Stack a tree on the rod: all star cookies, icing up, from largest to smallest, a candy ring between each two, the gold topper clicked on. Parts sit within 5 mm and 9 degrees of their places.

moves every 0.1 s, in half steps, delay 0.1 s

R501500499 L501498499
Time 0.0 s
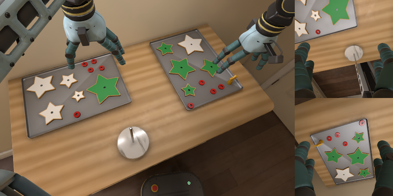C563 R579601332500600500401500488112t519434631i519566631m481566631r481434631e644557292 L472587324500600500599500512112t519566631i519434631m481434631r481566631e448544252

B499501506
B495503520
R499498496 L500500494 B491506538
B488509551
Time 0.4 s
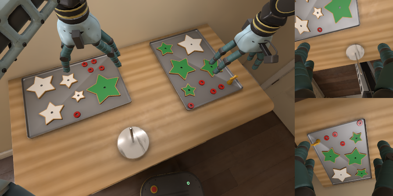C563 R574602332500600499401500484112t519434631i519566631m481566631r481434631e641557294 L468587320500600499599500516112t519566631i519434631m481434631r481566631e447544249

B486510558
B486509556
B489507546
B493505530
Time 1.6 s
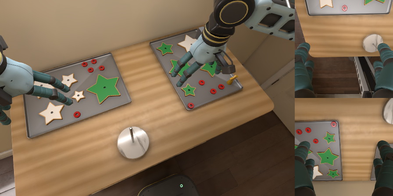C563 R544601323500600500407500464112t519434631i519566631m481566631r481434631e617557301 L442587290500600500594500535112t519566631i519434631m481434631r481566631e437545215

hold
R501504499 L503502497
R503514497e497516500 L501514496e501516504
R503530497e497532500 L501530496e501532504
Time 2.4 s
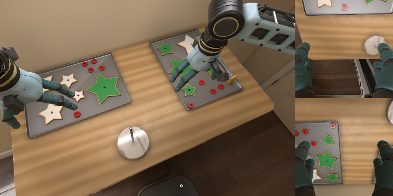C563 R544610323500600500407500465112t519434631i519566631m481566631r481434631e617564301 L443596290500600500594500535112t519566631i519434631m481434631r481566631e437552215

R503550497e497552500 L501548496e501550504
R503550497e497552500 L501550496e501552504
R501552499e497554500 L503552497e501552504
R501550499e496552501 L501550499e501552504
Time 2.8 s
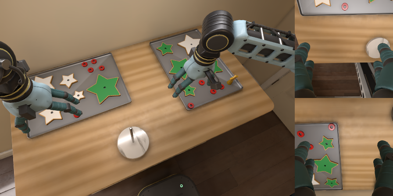C563 R544620323500600500406500465112t519434631i519566631m481566631r481434631e617574301 L442606290500600500594500535112t519566631i519434631m481434631r481566631e436561214

R501548499e497552500 L501548499e501550504
R501544499e497550500 L501544499e501550504
R503534497e496544499 L503534497e504544504
L503518497
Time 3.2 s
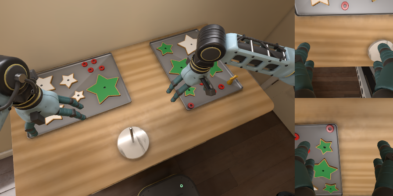C563 R544629323500600500407500465112t519434631i519566631m481566631r481434631e617583301 L442615290500600500594500535112t519566631i519434631m481434631r481566631e436570214

R501506499
L501500499
hold
hold
hold
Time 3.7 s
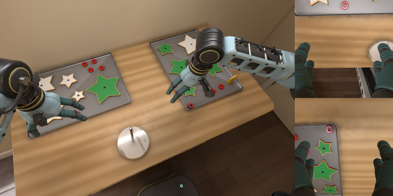C563 R544630323500600500407500465112t519434631i519566631m481566631r481434631e616586301 L442616290500600500594500535112t519566631i519434631m481434631r481566631e437573215

L501506518506506503500t500495500i500505500m500505500r500495500
L501510544513514504500
L499516576520522506500t500497500i500502500m500502500r500498500
L498520598525528506500t500490502i500516503m500516503r500484503
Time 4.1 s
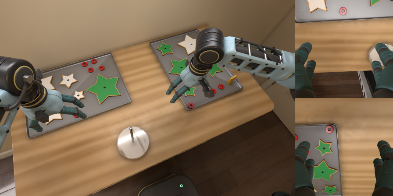C563 R544630323500600500407500465112t519434631i519566631m481566631r481434631e616586301 L442617295499600504595500531107t519562631i519438631m481438631r481562631e437574216

L496526610530532507500t500499500i500501500m500501500r500499500
L496526613532534507500t500490502i500516503m500516503r500484503
R501500496 L495526612534534506500t500504499i500494498m500494498r500506498
L495526612534534503500
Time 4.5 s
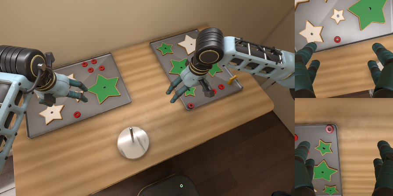C563 R544630323500600500407500465112t519434631i519566631m481566631r481434631e616586301 L441622315498598521599500512092t519555633i519447633m481447633r481553633e441577226

L495526606534534500500
L499526599535534499500r500504499
L504526581534534497500
L509528561534534497500
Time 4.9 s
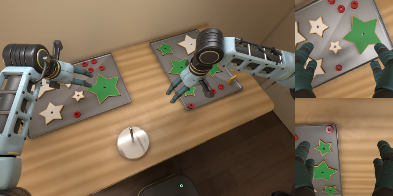C563 R544630323500600500407500465112t519434631i519566631m481566631r481434631e617586301 L441627334504592539600499491105t519560631i519440631m481440631r481560631e444583235

L515526544534534495500
L520526531534534492500
L522526520533534490500
L525528512531534489500
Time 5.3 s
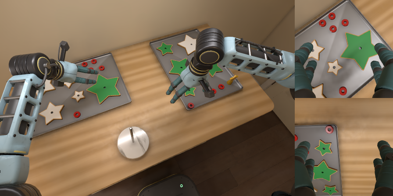C563 R544630323500600500407500465112t519434631i519566631m481566631r481434631e617586301 L444631343517583553595500470105t519560631i519439631m481439631r481561631e443590237

L527528504530534487500e480544483
L528528500530532485500e483544486
L530528496530532485500
L528530492528534483500
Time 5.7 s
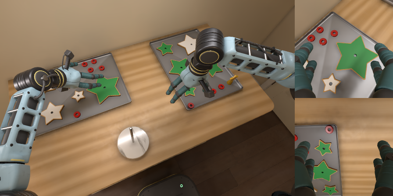C563 R544630323500600500407500465112t519434631i519566631m481566631r481434631e617586301 L449636344535570562587500451105t519560631i519439631m481439631r481561631e439597234

L530530490526534483500
L528530489523532480500
L527524490520528483500
L523518492514520486500
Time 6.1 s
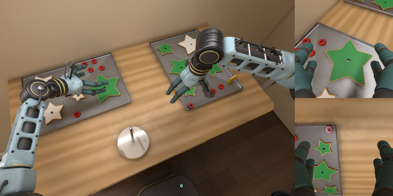C563 R544630323500600500407500465112t519434631i519566631m481566631r481434631e617586301 L454641343555556563575500434105t519560631i519439631m481439631r481561631e438607232

L513510493509512492500
hold
hold
hold
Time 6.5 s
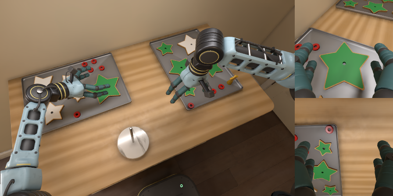C563 R544630323500600500407500465112t519434631i519566631m481566631r481434631e617586301 L456643342562550561571500429105t519560631i519439631m481439631r481561631e439612233

hold
hold
L503496497
L504496496
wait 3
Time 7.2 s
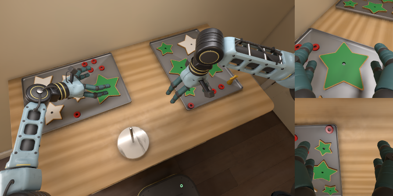C563 R544630323500600500407500465112t519434631i519566631m481566631r481434631e617586301 L456643342562550561571500429105t519560631i519439631m481439631r481561631e438612233

L504514499
L507530501
L510546504
L510554504
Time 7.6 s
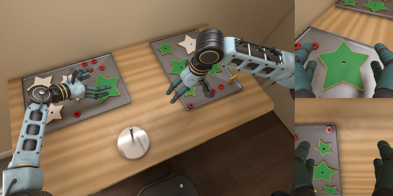C563 R544630323500600500407500465112t519434631i519566631m481566631r481434631e617586301 L457646342562550561570500429105t519560631i519439631m481439631r481561631e439613233

L507552504
L506544503
L504534501
L503526500
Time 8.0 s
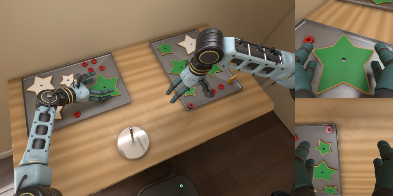C563 R544630323500600500407500465112t519434631i519566631m481566631r481434631e617586301 L458655343562550561570500429105t519560631i519439631m481439631r481561631e441617235

L503516497
hold
hold
hold
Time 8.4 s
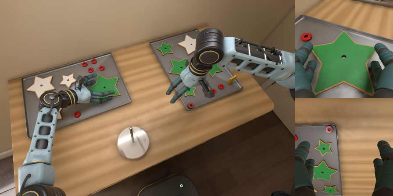C563 R544630323500600500407500465112t519434631i519566631m481566631r481434631e617586301 L458658343562550561571500429105t519560631i519439631m481439631r481561631e442619236

hold
L503500497
L503502497
L503504497
L503504497
hold
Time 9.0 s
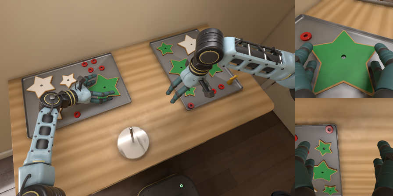C563 R544630323500600500407500465112t519434631i519566631m481566631r481434631e617586301 L458659343562550561571500429105t519560631i519439631m481439631r481561631e442619236

L501504499
hold
L501498499
hold
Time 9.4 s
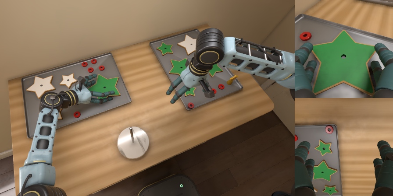C563 R544630323500600500407500465112t519434631i519566631m481566631r481434631e617586301 L458659343562550561571500429105t519560631i519439631m481439631r481561631e442619236

Lm500501500
hold
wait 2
L501498496
L500496494
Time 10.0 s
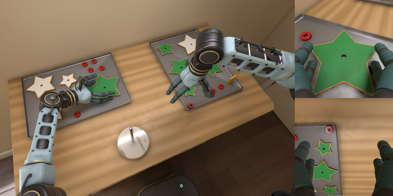C563 R544630323500600500407500465112t519434631i519566631m481566631r481434631e617586301 L458659344562550561571500429105t519560631i519439631m481440631r481561631e442619236

hold
hold
hold
Lm500507500r500495500
Lm500517503r500486502
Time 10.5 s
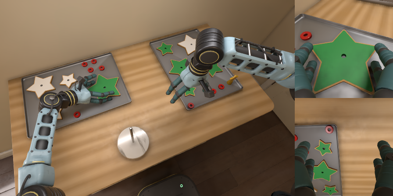C563 R544630323500600500407500465112t519434631i519566631m481566631r481434631e617586301 L458659343562550561571500429105t519560631i519439631m481440631r481561631e442619236

Lm500521503r500479503
Lm500521502r500479502
Lm500521501r500479501
Lr500479501
hold
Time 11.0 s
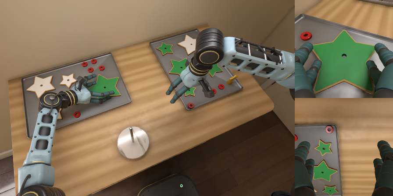C563 R544630323500600500407500465112t519434631i519566631m481566631r481434631e617586301 L458659343562550561571500429105t519560631i519439631m481449633r481552633e442619236

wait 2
L503476497
L503450494
L503426483500504500500
L504416468501506499500
L508412442503512497500
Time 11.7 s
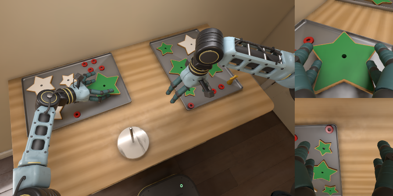C563 R544630323500600500407500465112t519434631i519566631m481566631r481434631e617586301 L458652342562550561570500429105t519560631i519439631m481449633r481552633e440616234

L509412418503518497500
L511412402503524497500
L512412398504526496500
L513412397503526494500
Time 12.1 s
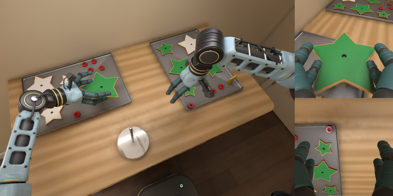C563 R544630323500600500407500465112t519434631i519566631m481566631r481434631e617586301 L459637330568548556564500423105t519560631i519439631m481449633r481552633e433611223

L513412397503526494500e476470439
L513412397501526496500e482470442
L513414397501526496500
L512414398503526494500
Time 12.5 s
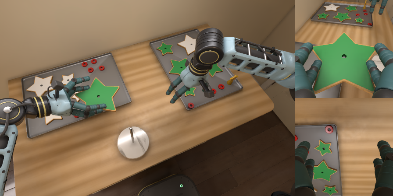C563 R544630323500600500407500465112t519434631i519566631m481566631r481434631e617586301 L462622312576546546552500414105t519560631i519439631m481449633r481552633e428606211

L512416401503524494500
L511428417501522496500
L509446438500518497500
L506468463
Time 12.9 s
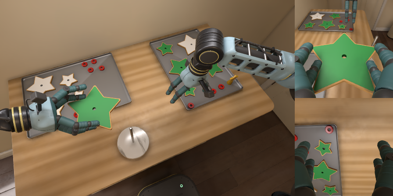C563 R544630323500600500407500465112t519434631i519566631m481566631r481434631e617586301 L464607295583543536540501408105t519560631i519439631m481449633r481552633e426603201

hold
L503494494
hold
hold
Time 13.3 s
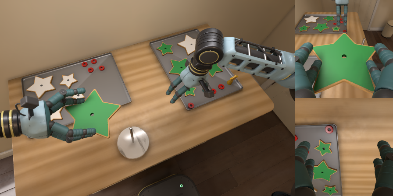C563 R544630323500600500407500465112t519434631i519566631m481566631r481434631e616586301 L464604290585542532535500406105t519560631i519439631m481449633r481552633e426602200

hold
L524500490
L547502485
L565502478501500499500
L574502475
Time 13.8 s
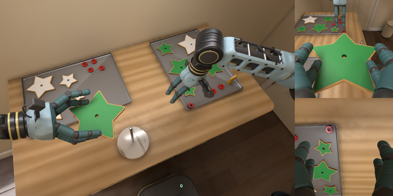C563 R544630323500600500407500465112t519434631i519566631m481566631r481434631e617586301 L469604289585542532535500406105t519560631i519439631m481449633r481552633e426603198

L579502475500500497500
L579504475
L575504477
L567504479
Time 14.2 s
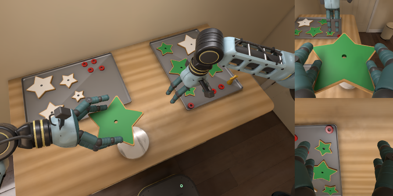C563 R544630323500600500407500465112t519434631i519566631m481566631r481434631e616586301 L482605285585541532536500407105t519560631i519439631m481449633r481552633e426603195

L548506483
L528508489
L513510493
L506514497
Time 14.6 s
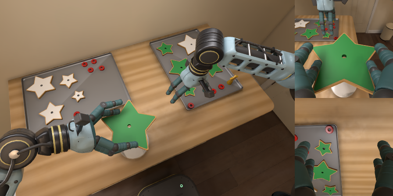C563 R544630323500600500407500465112t519434631i519566631m481566631r481434631e616586301 L490606283585541532536500407105t519560631i519439631m481449633r481552633e426603193

L503516497
L501516499
L501518499
L501524499
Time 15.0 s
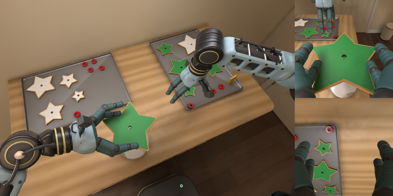C563 R544630323500600500407500465112t519434631i519566631m481566631r481434631e616586301 L490609283585541532535500406105t519560631i519439631m481449633r481552633e426604192

L501544499
L501566499
L501584499
L503592497500500500500e499510493
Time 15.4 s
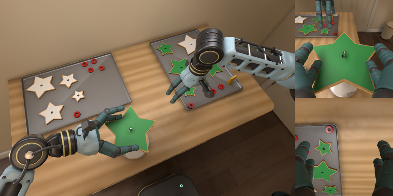C563 R544630323500600500407500465112t519434631i519566631m481566631r481434631e616586301 L490618283585541532535500406105t519560631i519439631m481449633r481552633e426606191

L503596497
L501596499
L500598497
L501596499
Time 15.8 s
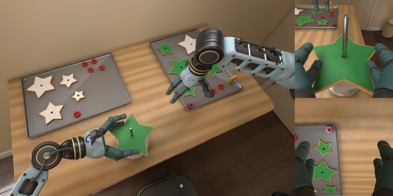C563 R544630323500600500407500465112t519434631i519566631m481566631r481434631e616586301 L490635283586541532535500406105t519560631i519439631m481449633r481552633e426608190

L501590499
L503578497e504538507
L501558496e506540503
L500538497e506536500
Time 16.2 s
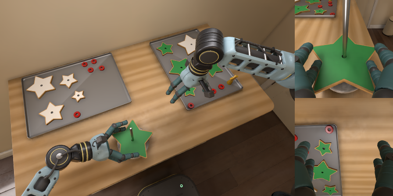C563 R544630323500600500407500465112t519434631i519566631m481566631r481434631e616586301 L490651283586541532535500406105t519560631i519439631m481449633r481552633e426613192

L501518499
L501506499
hold
hold
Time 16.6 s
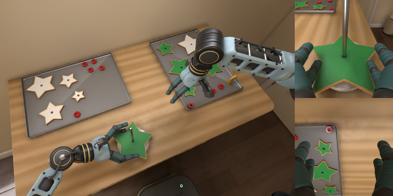C563 R544630323500600500407500465112t519434631i519566631m481566631r481434631e617586301 L490655283585541532535500406105t519560631i519439631m481449633r481552633e427617191

Lm500494500r500506500
Lm500495501r500504501
hold
Lm500494500r500506500
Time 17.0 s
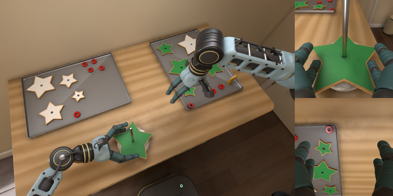C563 R544630323500600500407500465112t519434631i519566631m481566631r481434631e616586301 L490654282585541532535500406105t519560631i519439631m481445633r481556633e427617191

Lm500493498r500506498
hold
hold
hold
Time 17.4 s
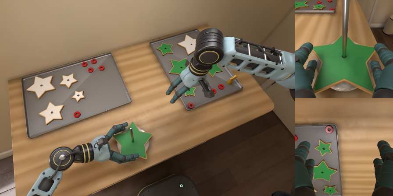C563 R544630323500600500407500465112t519434631i519566631m481566631r481434631e616586301 L490654282585541532535500406105t519560631i519439631m481439632r481561632e427617191

hold
L500478497t500489500i500512500m500510500r500489500
L492456497m500511500
L466442500500494500500t500489500i500512500m500510500r500490500
L441444511500488500500t500490499i500511499m500510499r500490499
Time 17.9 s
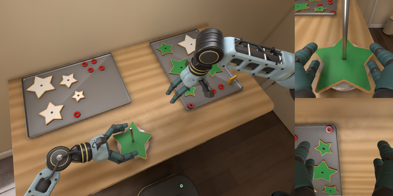C563 R544630323500600500407500465112t519434631i519566631m481566631r481434631e616586301 L489650282585541532536500407086t519551632i519448631m481447632r481553632e427616191

L435456542500476500500t500489499i500512500m500510499r500490499
L441466575500468500500t500489500i500512500m500510500r500490500
L453478597501460501500t500488500i500513500m500511500r500488500
L461486606501456501500t500488500i500512500m500512500r500488500
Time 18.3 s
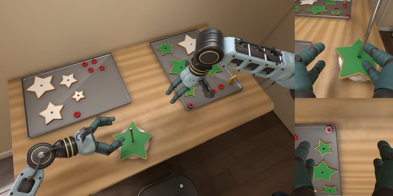C563 R544630323500600500407500465112t519434631i519566631m481566631r481434631e616586301 L478643291580541544549499413061t519538631i519461631m481457631r481542631e427614190

L467494606501454501500t500489500i500511500m500512500r500488500
L471500604500454503500t500495500i500505500m500512500r500489500
L474506604500454503500t500497500i500504500m500505500r500495500
L477510604500454500500i500501500r500499500e508502562
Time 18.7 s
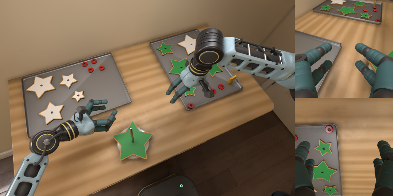C563 R544630323500600500407500465112t519434631i519566631m481566631r481434631e616586301 L471642310565542563570499429039t519527631i519472631m481471631r481529631e427616198

L477510604501454501500t500495499i500507499m500506499r500494499e509494564
L477510604501454501500t500499500i500501500m500502500r500498500e512484569
L477512604500454503500m500502500e518482578
L477512604500454503500
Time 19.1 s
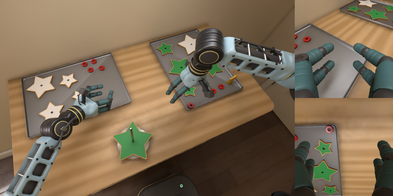C563 R544630323500600500407500465112t519434631i519566631m481566631r481434631e617586301 L466644330545543578587499450033t519524631i519475631m481474631r481526631e429616209

L477510604500454503500t500501500i500499500
L478508603501454501500
L478508603501454501500
L477510604501454501500
